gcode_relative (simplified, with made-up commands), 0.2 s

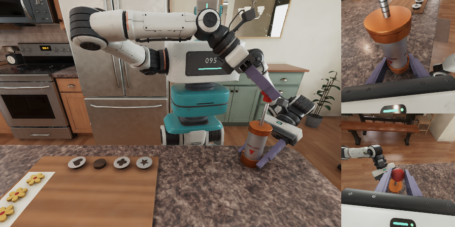R 403 81 261, 29 71 -64, 92 -38 0, 40. L 403 76 21, 23 -76 -61, -96 -29 0, 65. Base. Camera 783 -273 411, -88 15 -45, 17 99 0

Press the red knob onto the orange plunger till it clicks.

T1 G91 G1 X0.0 Y0.0 Z0.0 A0.0 B0.0 C0.0 S29.8
T2 G91 G1 X0.0 Y0.0 Z0.0 A0.0 B0.0 C0.0 S55.1
